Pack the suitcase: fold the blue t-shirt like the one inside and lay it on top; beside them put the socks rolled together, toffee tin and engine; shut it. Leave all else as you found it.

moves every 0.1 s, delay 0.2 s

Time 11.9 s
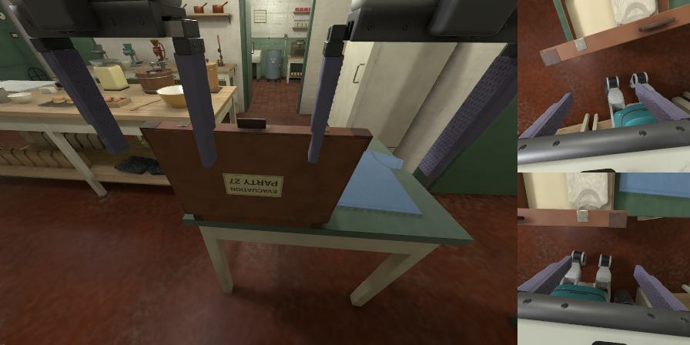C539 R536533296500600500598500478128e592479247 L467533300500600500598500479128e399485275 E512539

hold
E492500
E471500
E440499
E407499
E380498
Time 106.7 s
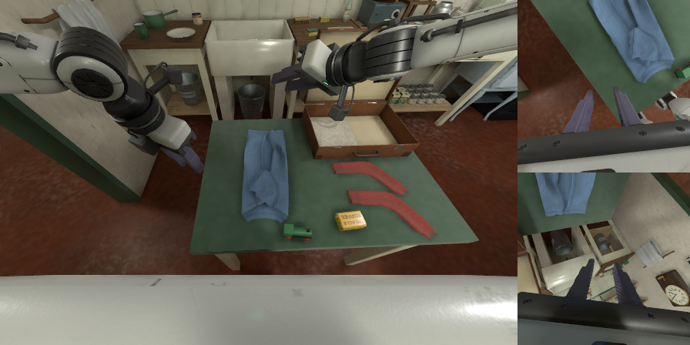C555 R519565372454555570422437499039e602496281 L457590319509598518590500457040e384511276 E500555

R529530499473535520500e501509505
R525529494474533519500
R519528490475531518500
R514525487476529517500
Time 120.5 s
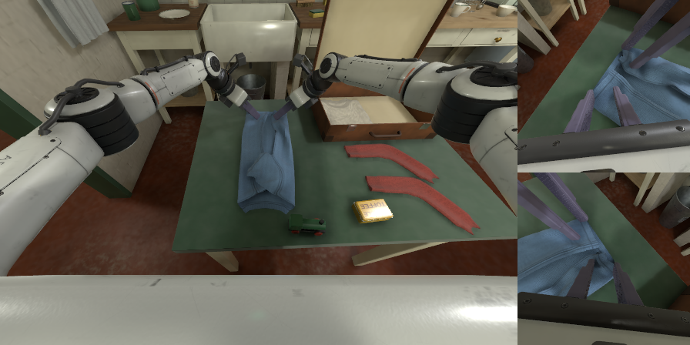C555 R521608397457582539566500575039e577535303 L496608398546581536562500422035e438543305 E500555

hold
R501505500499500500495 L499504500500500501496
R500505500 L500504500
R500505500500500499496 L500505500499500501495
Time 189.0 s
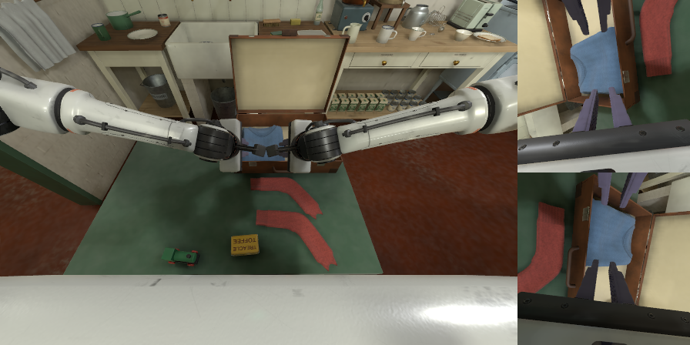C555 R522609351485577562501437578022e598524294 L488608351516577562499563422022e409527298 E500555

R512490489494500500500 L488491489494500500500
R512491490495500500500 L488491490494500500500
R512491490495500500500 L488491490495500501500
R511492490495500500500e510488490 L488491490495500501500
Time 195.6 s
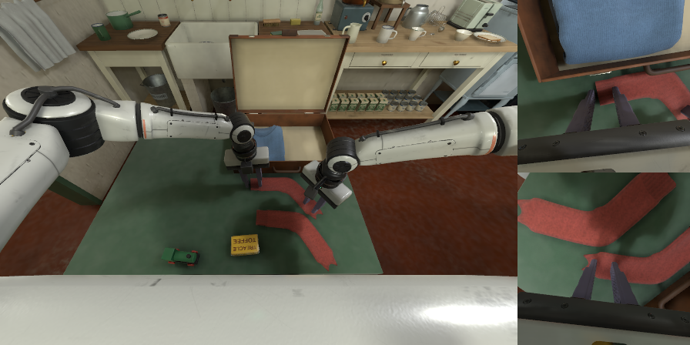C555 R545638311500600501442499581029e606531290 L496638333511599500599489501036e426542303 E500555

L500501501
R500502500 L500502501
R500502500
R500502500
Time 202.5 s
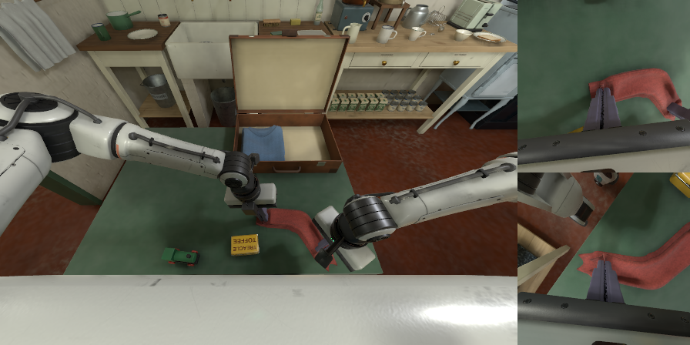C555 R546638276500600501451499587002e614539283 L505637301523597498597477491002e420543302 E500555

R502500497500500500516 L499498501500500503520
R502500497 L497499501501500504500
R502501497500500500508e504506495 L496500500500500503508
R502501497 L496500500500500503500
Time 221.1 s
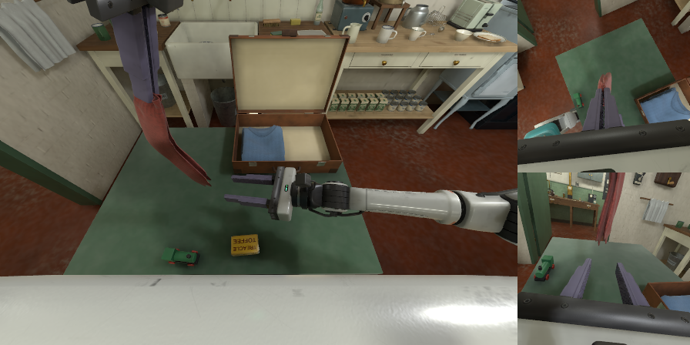C555 R480605311406525524523496597050e612567273 L457537313460591511527500596004e417473271 E500555

hold
L504500500
L509500500
L511501499
L511501499
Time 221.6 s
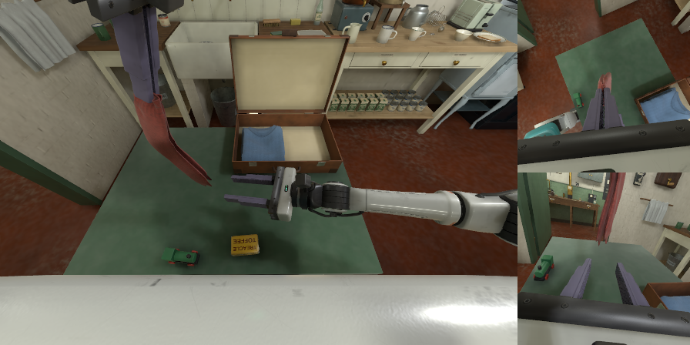C555 R480605311406524524523496597050e612567273 L458537313460591511527500596004e418473272 E500555

L511501499
L511501499
L512500500
L513500500500500499500
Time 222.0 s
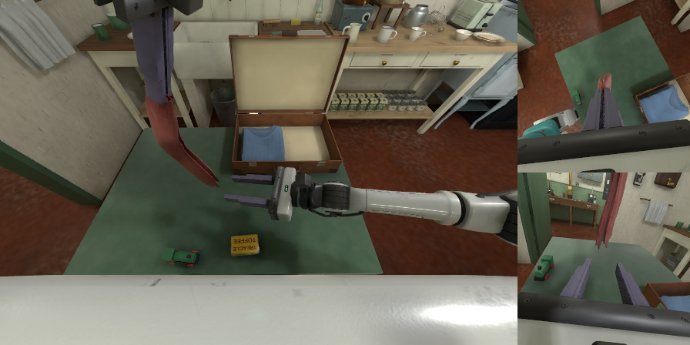C555 R480605311406524524523496597050e612567273 L463538313460591511527500596004e422473273 E500555

L512503499
L511505499
L511506500
L511507500
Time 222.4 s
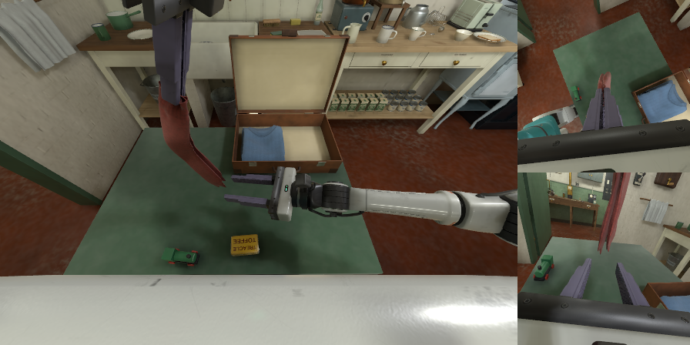C555 R480605311406524524523496597050e612567273 L468539312461591511527500596004e427473275 E500555

L511508499
L510508499
L507509499
L504510500
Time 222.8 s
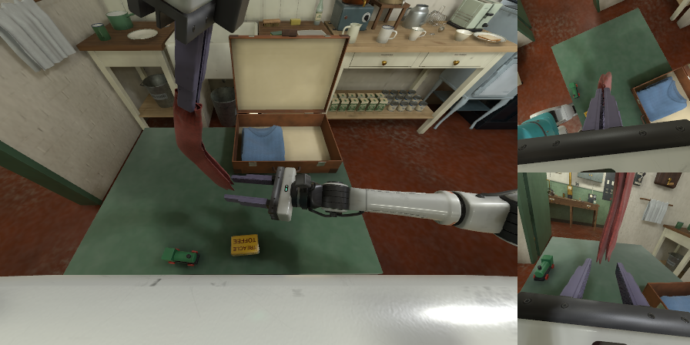C555 R480605311406524524523496597050e612567273 L474542312461591511527500596004e431474277 E500555

L502511500e504500501
L502511500
L502510500
L501509500
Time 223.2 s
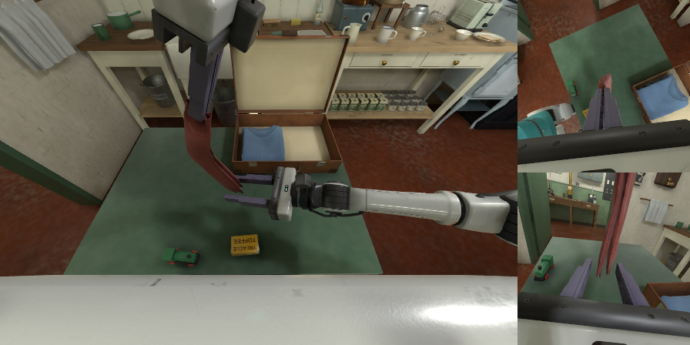C555 R480605311406524524523496597050e612567273 L475546312461591511527500596004e432474277 E500555

L501505500
hold
hold
L500500500
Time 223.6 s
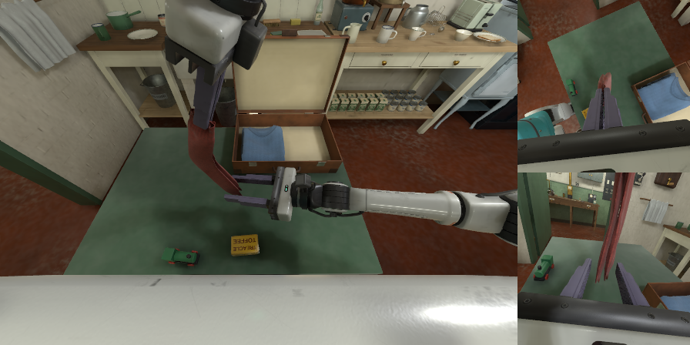C555 R480605311406524524523496597050e612567273 L476549312461591511527500596004e433475278 E500555

hold
hold
hold
hold
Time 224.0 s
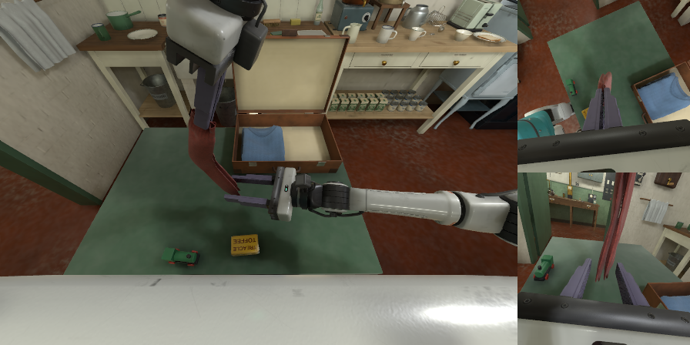C555 R480605311406524524523496597050e612567273 L476549312461591511527500596004e433475278 E500555

hold
hold
hold
hold
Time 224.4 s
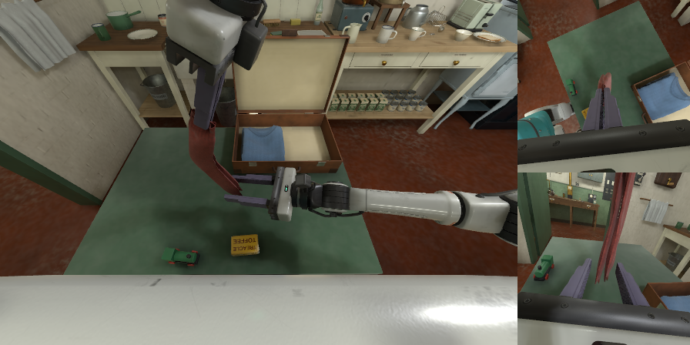C555 R480605311406524524523496597050e612567273 L476549312461591511527500596004e433475278 E500555

hold
hold
hold
hold
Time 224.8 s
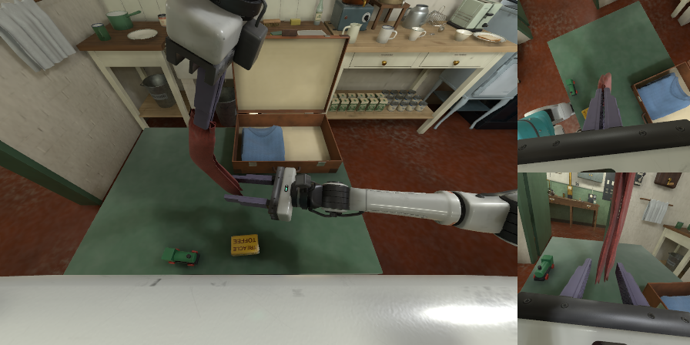C555 R480605311406524524523496597050e612567273 L476549312461591511527500596004e433475278 E500555

hold
hold
hold
hold
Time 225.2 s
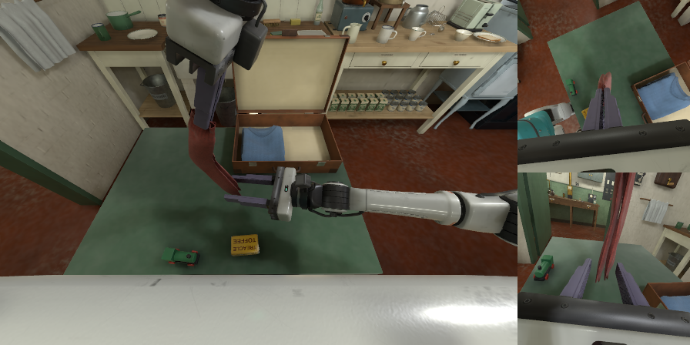C555 R480605311406524524523496597050e612567273 L476549312461591511527500596004e433475278 E500555

hold
hold
hold
hold
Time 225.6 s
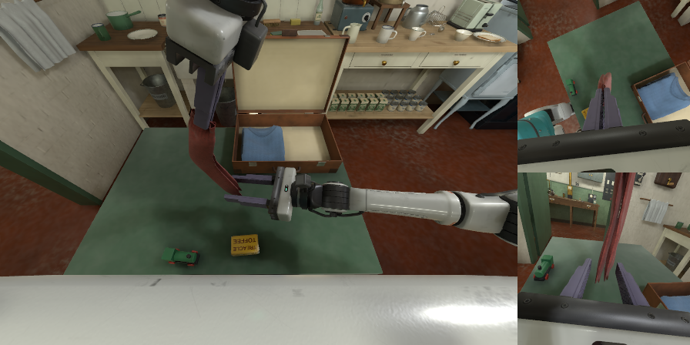C555 R480605311406524524523496597050e612567273 L476549312461591511527500596004e433475278 E500555

hold
hold
hold
L501498499
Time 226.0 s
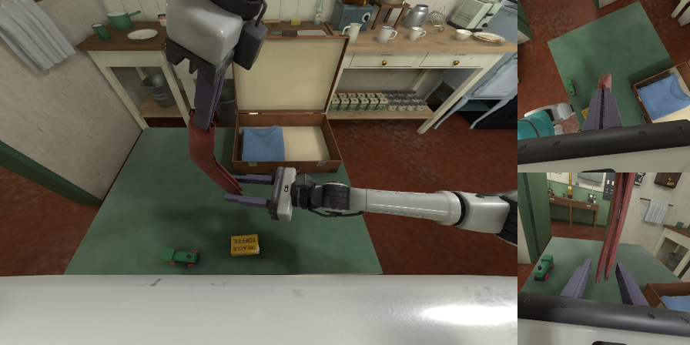C555 R480605311406524524523496597050e612567273 L476549312461591511527500596004e433475278 E500555

L501496499
L502496498
L502496498
L502496498
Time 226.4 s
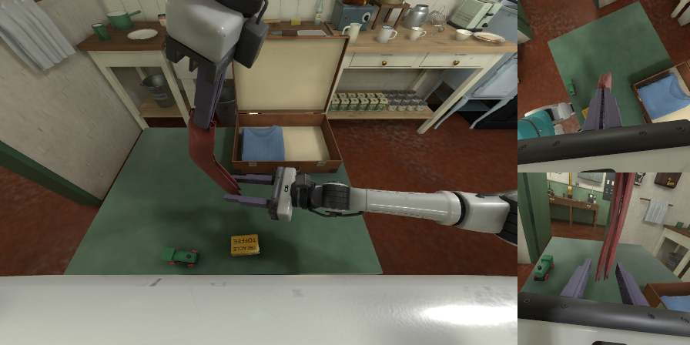C555 R480605311406524524523496597050e612567273 L476548312461591512527500596004e433474278 E500555

L501497498
L500498499
hold
hold
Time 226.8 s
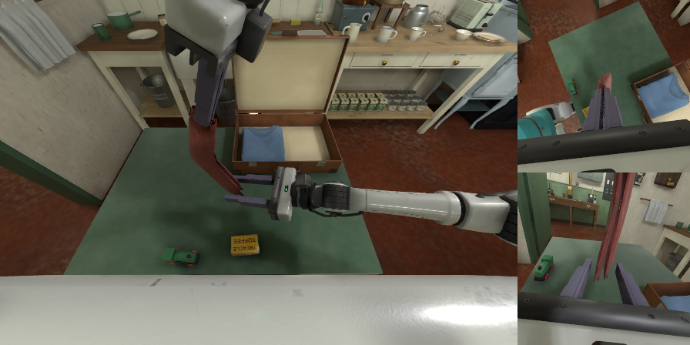C555 R480605311406524524523496597050e612567273 L477547311461591511527500596004e433474277 E500555

R500500500500500500487
hold
hold
hold
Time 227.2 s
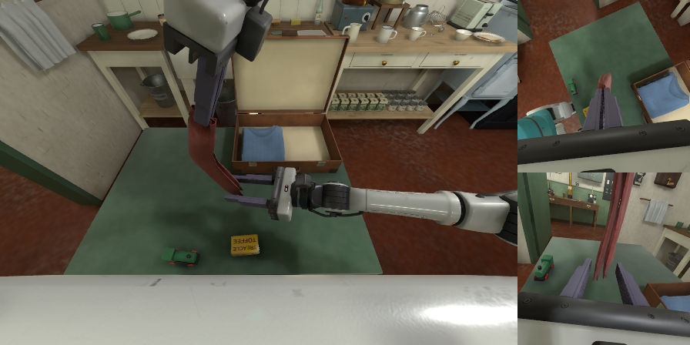C555 R480605311406524524523496597038e612567273 L477547311461591511527500596004e433474277 E500555

R500500500500500500488
hold
R500500500500500500487
hold
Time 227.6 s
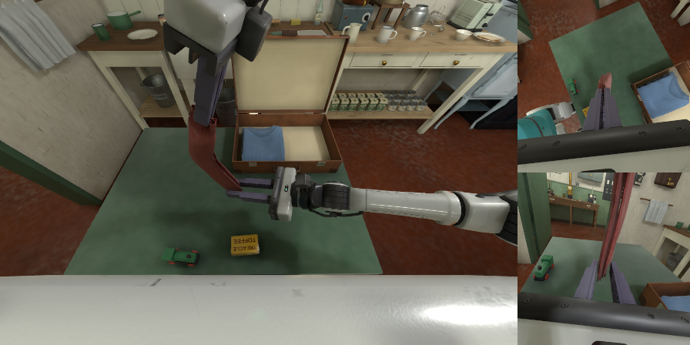C555 R480605311406524524523496597025e612567273 L477547311461591511527500596004e433474277 E500555

R500500500500500500488
hold
hold
hold
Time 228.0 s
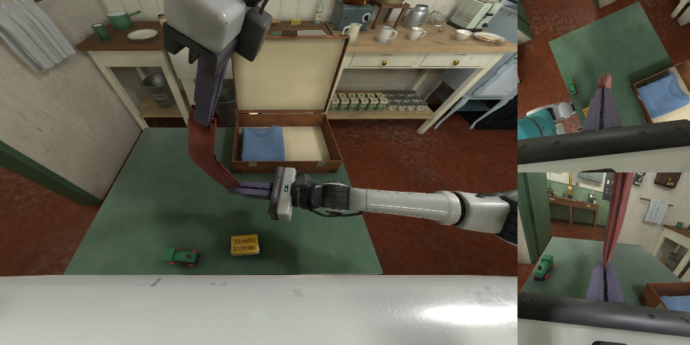C555 R480605311406524524523496597004e612567273 L477547311461591511527500596004e433474277 E500555

hold
hold
hold
hold
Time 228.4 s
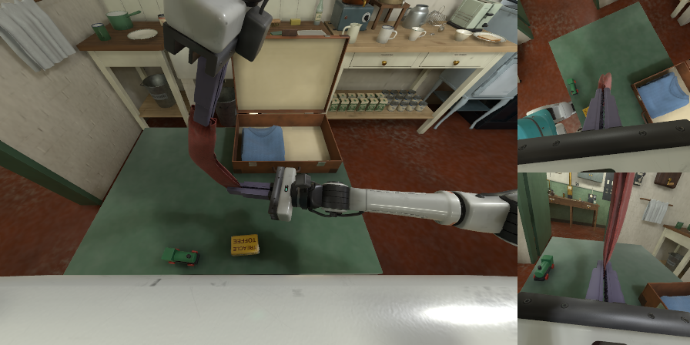C555 R480605311406524524523496597004e612567273 L477547311461591511527500596004e433474277 E500555

L499501500499499497500
L497502500498499493500
L496502500498499491500
L496502500499499491500
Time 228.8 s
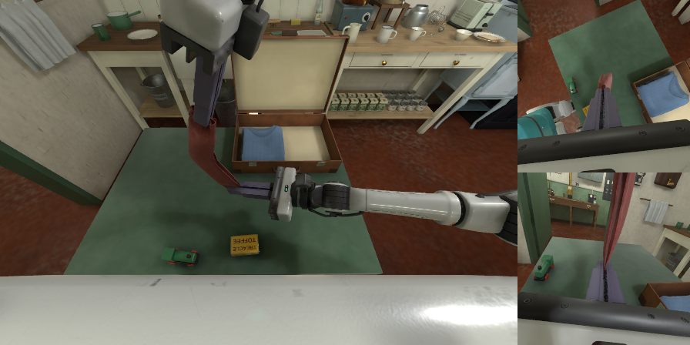C555 R480605311406524524523496597004e612567273 L476547311467594509527500596004e430475278 E500555

L496502500498500491500
L496502500498500491500
L496502500498499491500
L496502500498499490500
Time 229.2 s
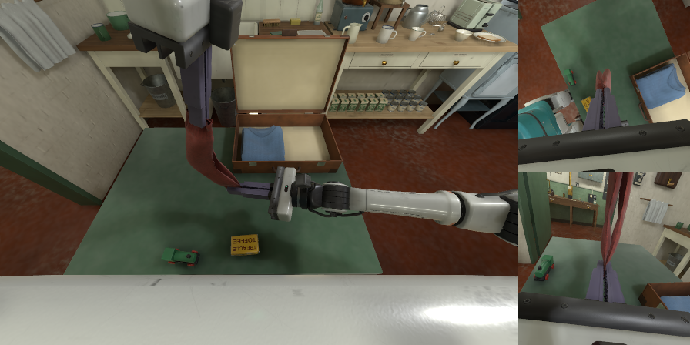C555 R480605311406524524523496597004e612567273 L474548311479597507526498596004e419477277 E500555

L496502500498499489500
L495502500498499489500
L495501500498499490500
L496501500498500490500
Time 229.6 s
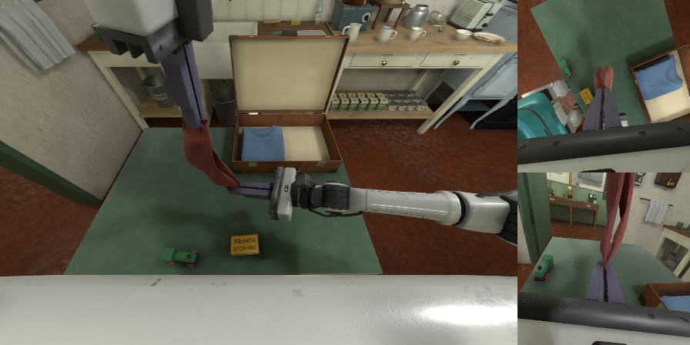C555 R480605311406524524523496597004e612567273 L472549311495600504525497597004e408482276 E500555

L496502500498500490500e478510493
L496502500498499490500
L496501500498499491500
L496500500498499491500
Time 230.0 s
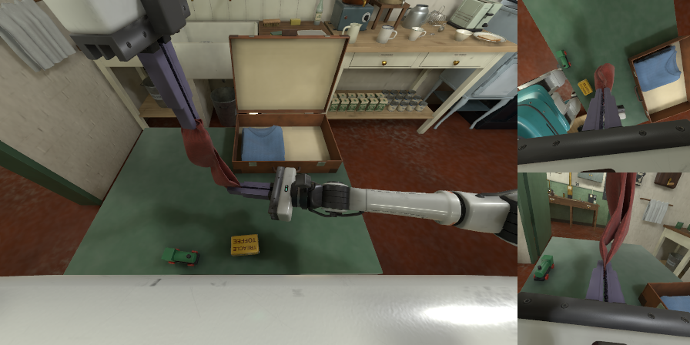C555 R480605311406524524523496597004e612567273 L471550311510599501524496597004e398487274 E500555

L497500500498500492500
L497501500498500493500
L498501500499499495500
hold
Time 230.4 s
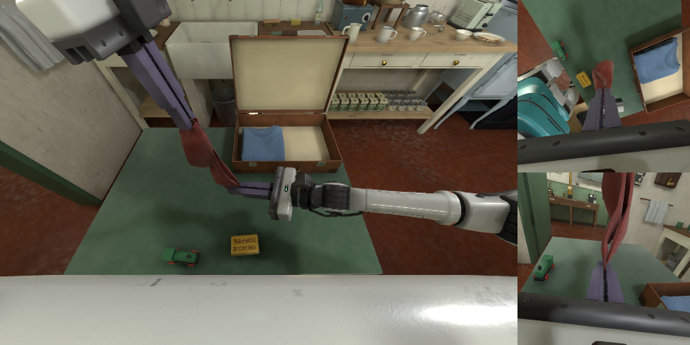C555 R480605311406524524523496597004e612567273 L469550311523597498523496597004e391492272 E500555

hold
hold
hold
hold
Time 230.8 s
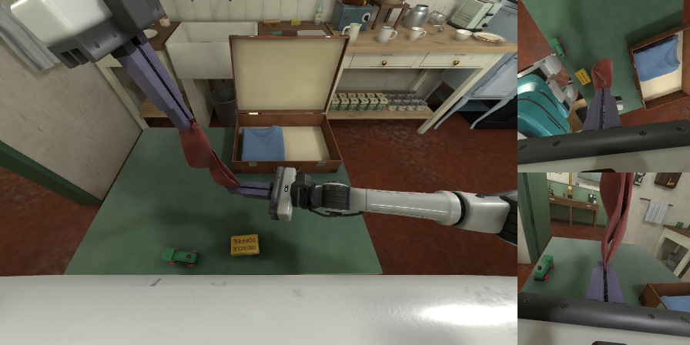C555 R480605311406524524523496597004e612567273 L469550311524597498522496597004e390493271 E500555

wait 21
R500500500485504504500 L500500501500501500500
R500500500470508507500 L500499503
R500500500464509509500 L501500503
R500500500464509509500 L501501502
R500500500464509509500 L501501503501500500500
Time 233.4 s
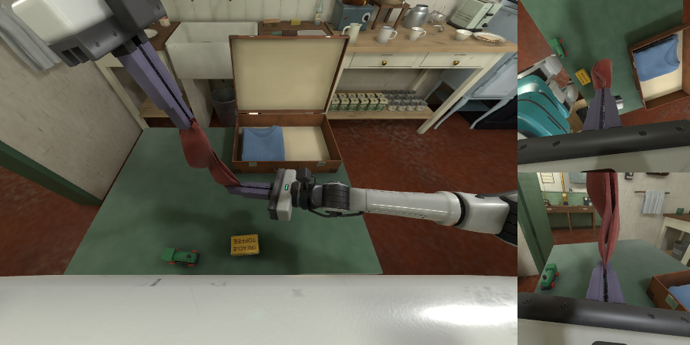C555 R480605311406524524530526592004e612567273 L469550312524597498523496597004e390493272 E500555

R500500500465509509500 L501502503
R500500500465509509500 L501502502
R500500500464509509500 L501502502
R500500500464509508500 L501503503
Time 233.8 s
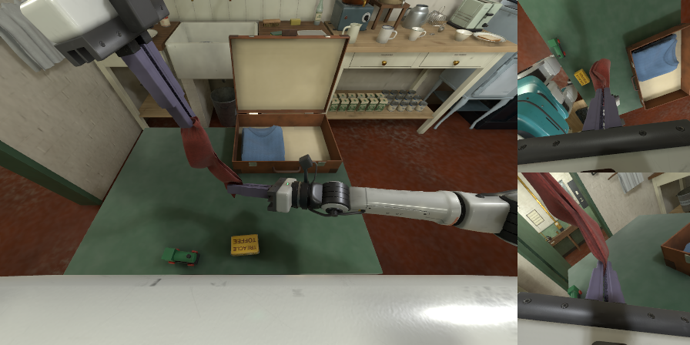C555 R480605311406524524534573559004e612567273 L469551313524597498524496597004e391493272 E500555

R500501500465509508500 L501504503
R500500500465509509500 L501504502
R500500500465509509500 L502504501
R500500500465509509500 L502504500
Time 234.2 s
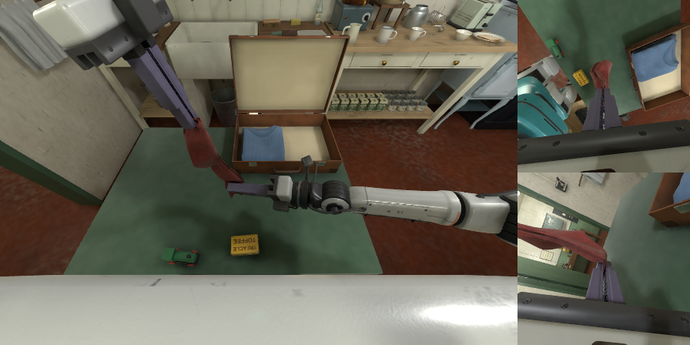C555 R480605311406525524527596507004e612567273 L470552314524597499524496597004e391493273 E500555

R500500500464509509500e500511491 L501505500
R500500500464509509500e499524481 L501505500
R500500499465509509500e498525480 L501505500
R500500500465510509500 L501505500
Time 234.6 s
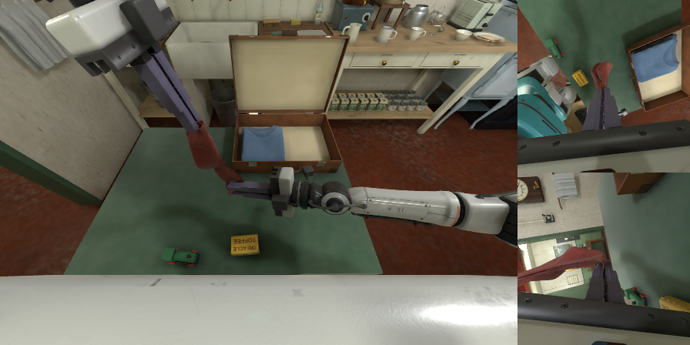C555 R480605311406524523511587453004e612572270 L470554314524597498524496597004e391494274 E500555

R500500500464510509500 L501505500
R500500500464509509500 L502506500
R500500500464509509500 L502505500
R500500500464509509500 L502505500
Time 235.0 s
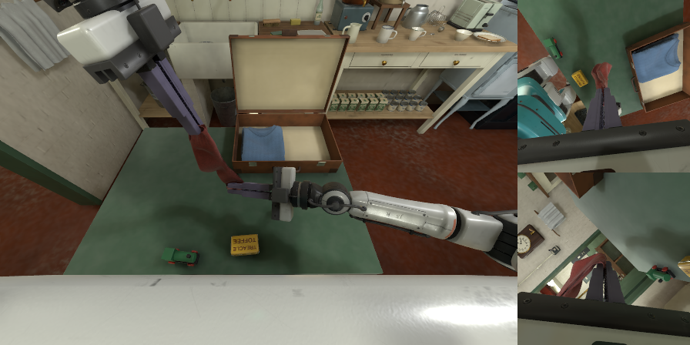C555 R480604311406524524491550414004e612576266 L471556314524597498524496597004e392495275 E500555

R499500500464509509500e498506494 L501505500
R500500500464510509500 L501505500
R500500500467509508500 L501505500
R501501501479505505500
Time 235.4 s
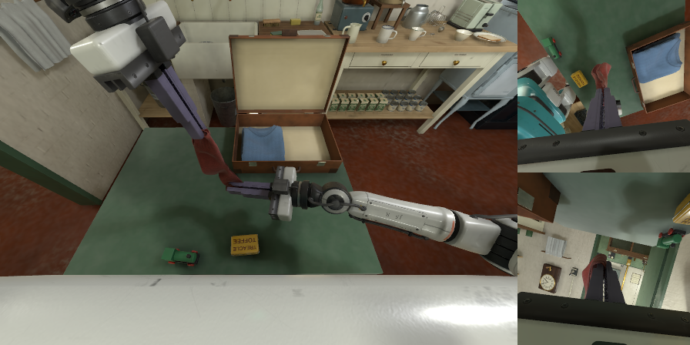C555 R480605311406524523475496403004e611579264 L472559314524597499524496597004e392495275 E500555

hold
R500500500 L500500500
hold
hold
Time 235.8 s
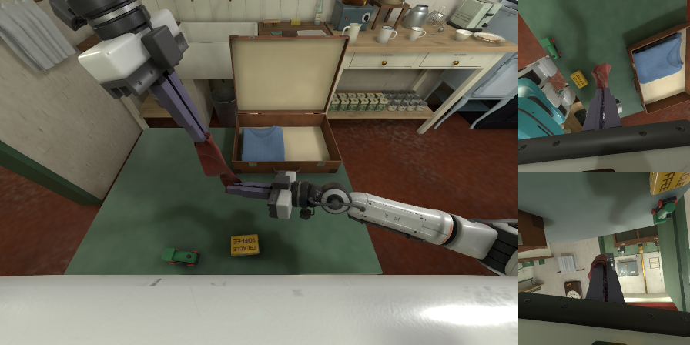C555 R480605311406524523470471409004e611579263 L472560314524597498524496597004e392496276 E500555

R500500500486504503500 L505499499
R500500500471508507500 L510500497499499500500
R500500500467509508500 L508501498
R500501500467509508500 L503502500
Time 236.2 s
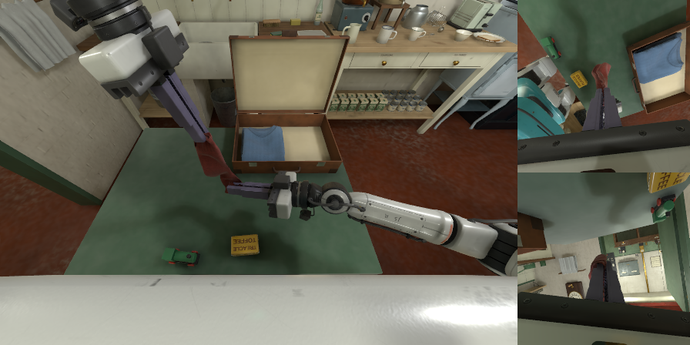C555 R480605311406524524468457416004e611580263 L473560314524597498523496597004e393495276 E500555

R500501500466508509500 L501503500
R500500500466508509500 L501503500
R500500500467509508500 L501503500
R500500500467509508500 L501503500
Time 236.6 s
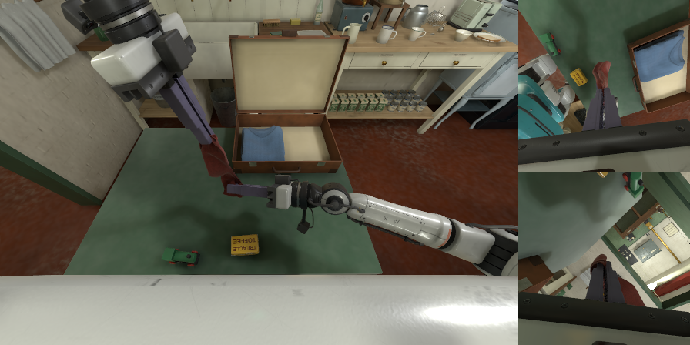C555 R480605311406524523468418453004e610582261 L475561313524597498523496597004e394495277 E500555

R500501500466509508500 L501503500
R501502500466509508500 L501503500
R501501500466508508500 L501503500
R500501500466508508500 L501503500e501497498
